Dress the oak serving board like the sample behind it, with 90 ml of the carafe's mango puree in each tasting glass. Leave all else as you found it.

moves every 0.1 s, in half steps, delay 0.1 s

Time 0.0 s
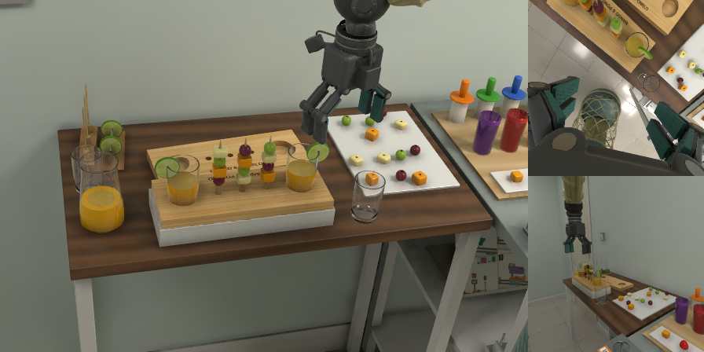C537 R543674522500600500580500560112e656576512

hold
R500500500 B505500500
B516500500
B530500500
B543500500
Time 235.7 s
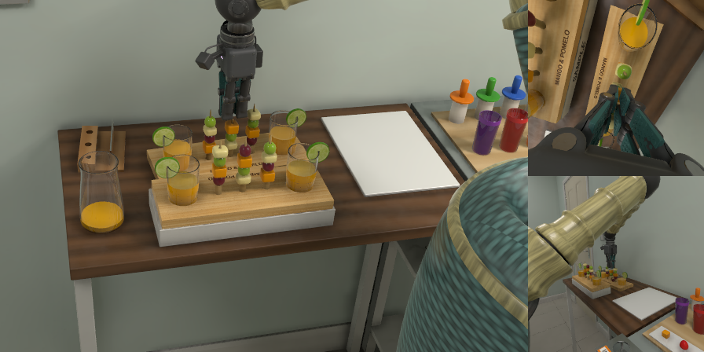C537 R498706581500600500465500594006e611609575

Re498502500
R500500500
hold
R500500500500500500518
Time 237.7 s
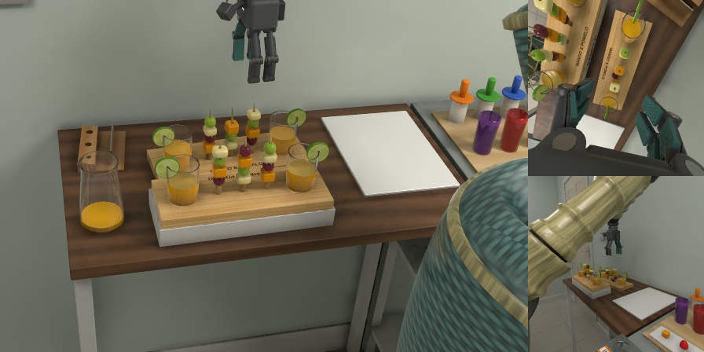C537 R508680585500600500465500594087e626600571

R525466509e528490495
R515480504e512496497
hold
hold
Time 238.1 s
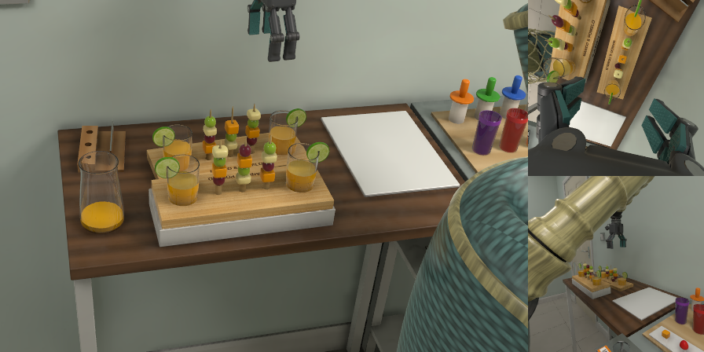C537 R514672587499600500465500594100e632598570

hold
R494500501500506498500
R488502503500512498492
R478506504500518498500
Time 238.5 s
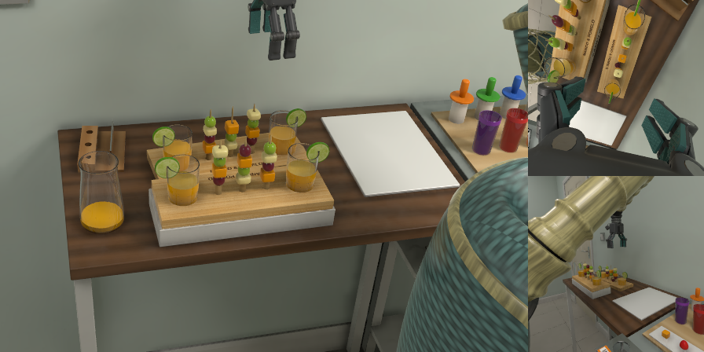C537 R514671588500600500467500594100e631598570

R471510507500526498486
R469514508500532496500
R471520507498536496493
R473524507498538496500e462506498
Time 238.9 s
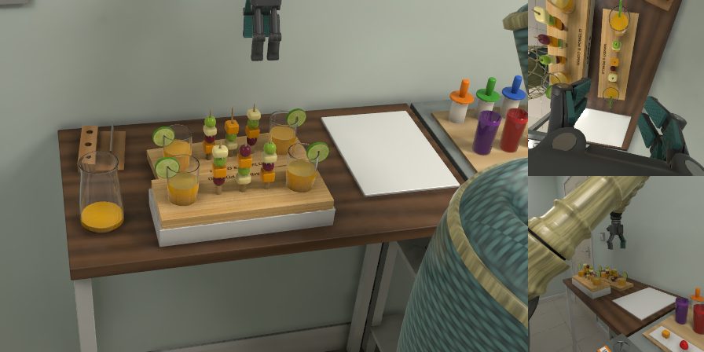C537 R508674589502600499485502599086e624597568

R477528507500536496494
R478532504500536498500
R480532502500536498494
R482534504500536496500
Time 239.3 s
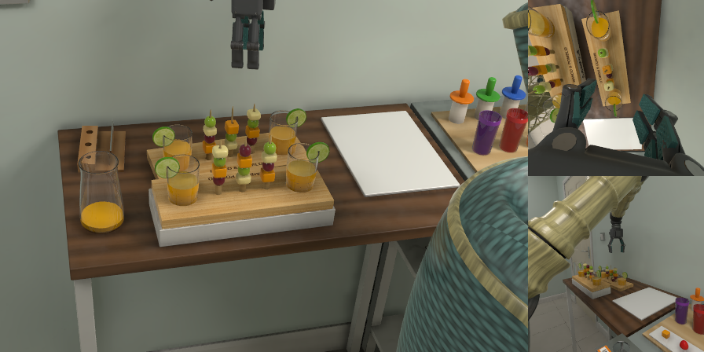C537 R502680591504600496514503599072e615598567

R484538504498536496494
R486540504498536496500e474512501
R486540502500536496493e474512501
R488542501500536496500
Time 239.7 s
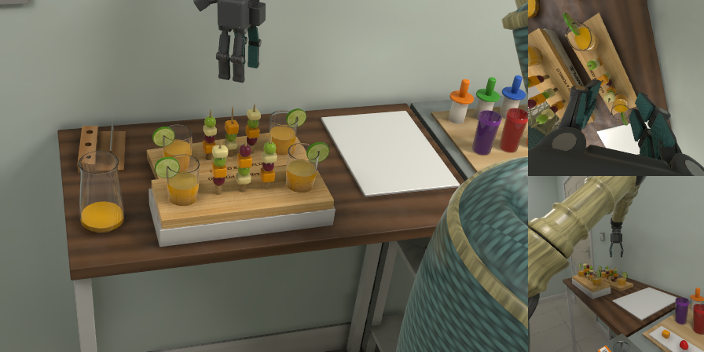C537 R499688591506600493541504591059e608599566

R488544501500536498494
R490544501500536498500
R492544503498536496494
R490544503498536496500
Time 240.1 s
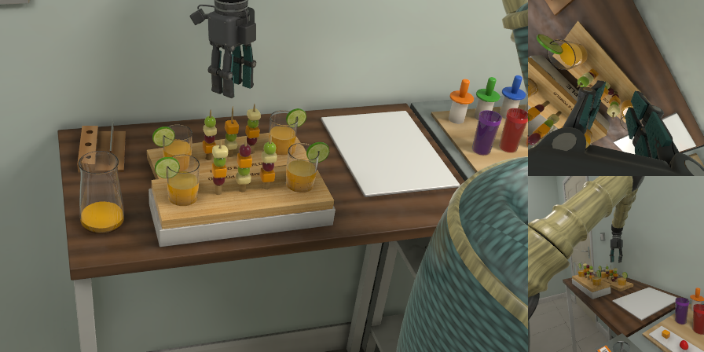C537 R496698592506599491565503576046e602601565

R490548501500536496494
R492548501500536496500e480516502
R494548501500534498500
R496550502500532498500
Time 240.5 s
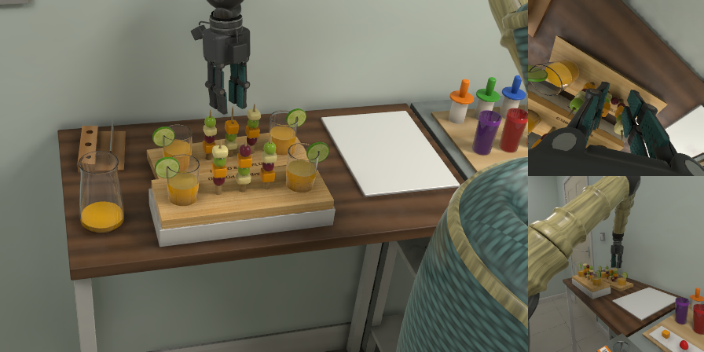C537 R494709592507599488584501555033e596605565

R496552500498528498493
R494548499498518498500
R498544500500510498500
R500536500
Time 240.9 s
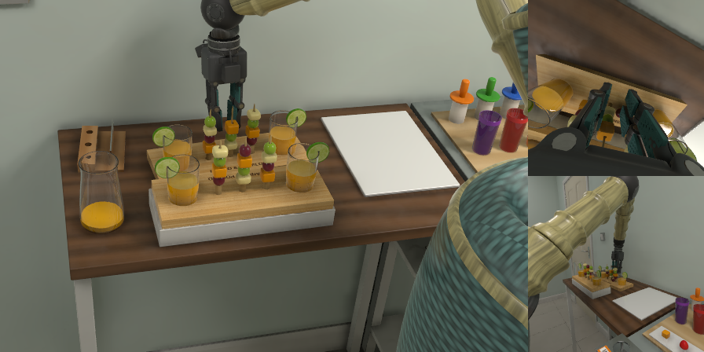C537 R493720593506599485593500537026e592609566

R500528498e497514508
R500520498e501512508
R500512500
R500504500
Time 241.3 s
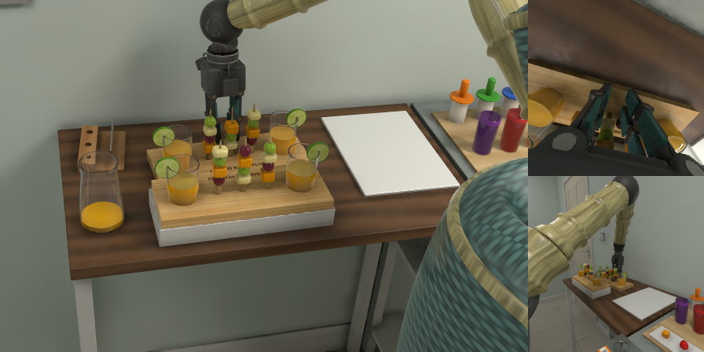C537 R493727593506599485594500535026e590612568

hold
hold
R500500500
hold
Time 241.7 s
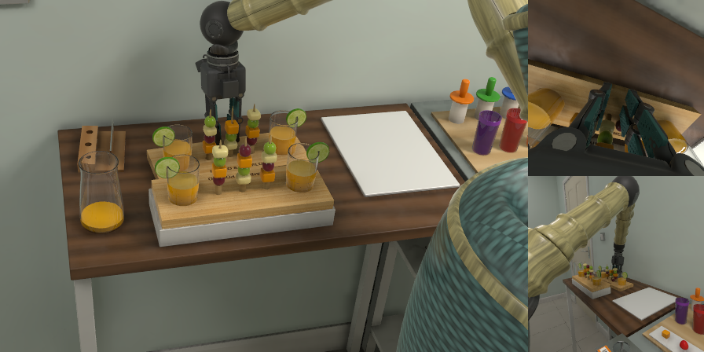C537 R493727593506599485594500535026e590612568

hold
R506500501
R515500504502502502500
R525500507
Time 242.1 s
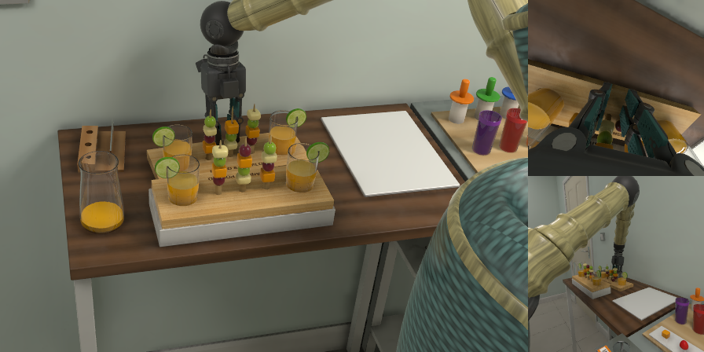C537 R494727593506599485594500535026e590612568

R533500508502500502500
R535500510504500502500
R535502504
R526500499
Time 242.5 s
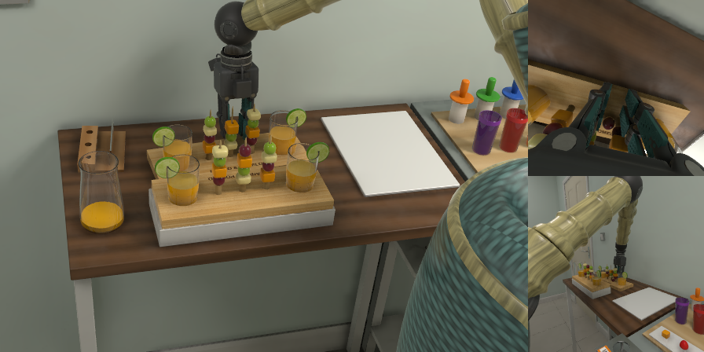C537 R500728595504599488594500535026e596609568

R518500496
R509502495
R503502494
hold
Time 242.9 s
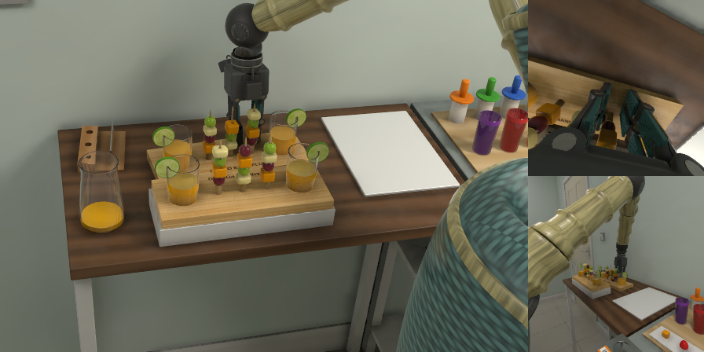C537 R505728594504599488594500535026e599607568

R500500498502500500500
hold
hold
hold
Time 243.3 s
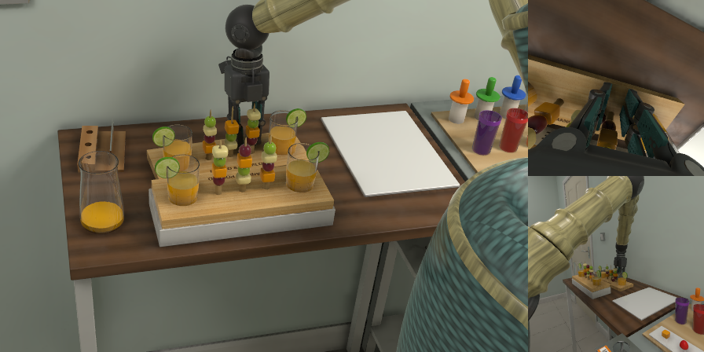C537 R505728594504599489594500535026e598606567

hold
R502498500
R502498498
R502500496
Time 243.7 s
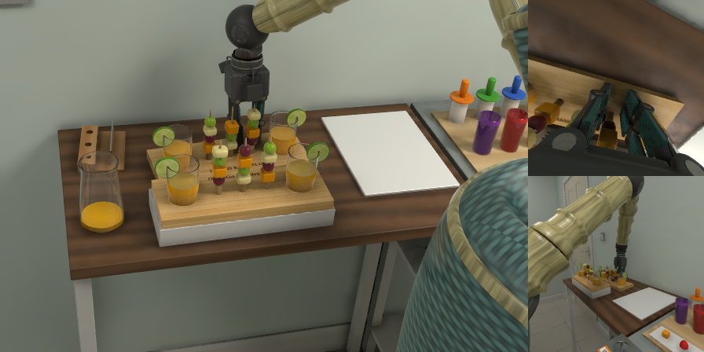C537 R505728594504599489594500535026e599606567

R501500494
R503498492
R503498492
R503500492
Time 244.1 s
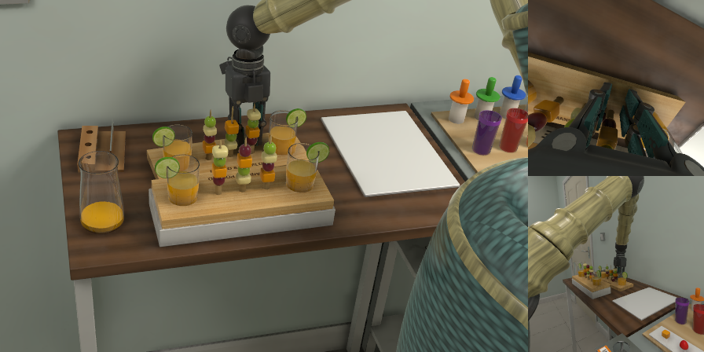C537 R505728593504599489594500535026e599605567

R503500492e506500503
R503500490
hold
hold
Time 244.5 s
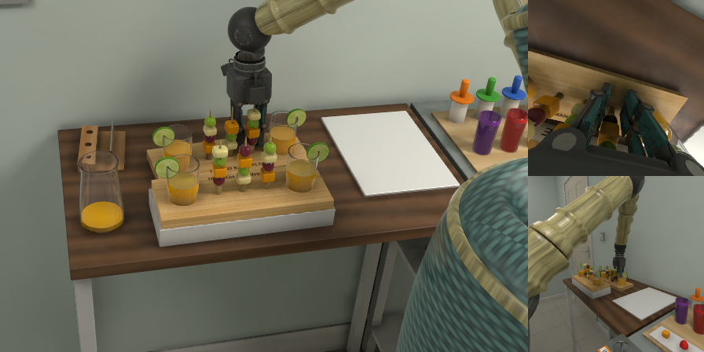C537 R506728591504599489594500535026e600605567

R500500498
hold
hold
hold
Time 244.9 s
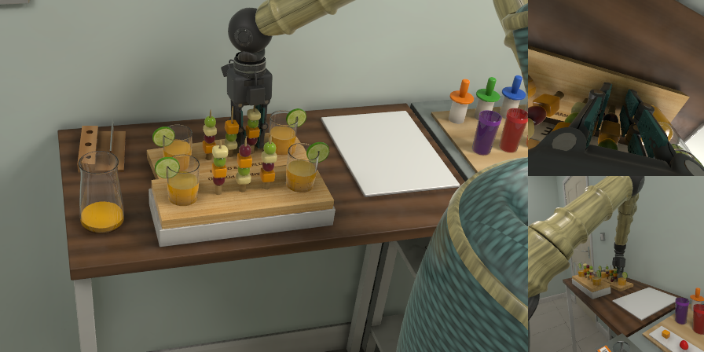C537 R506728591504599489594500535026e600605567

R500498498496500498500
R502498496492500497500
hold
hold
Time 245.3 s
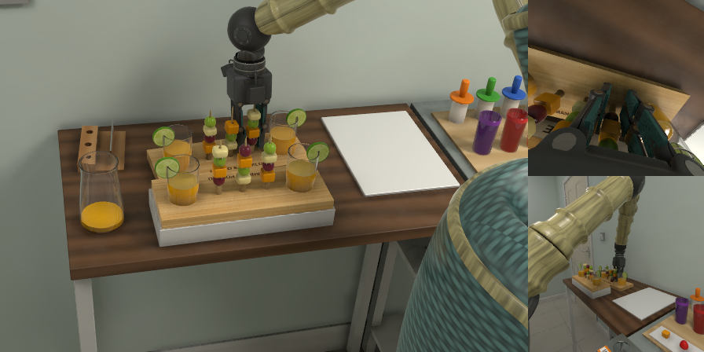C537 R506728590505599486594500534026e600606568

R496498502
R495498509
R494500517
R492498521
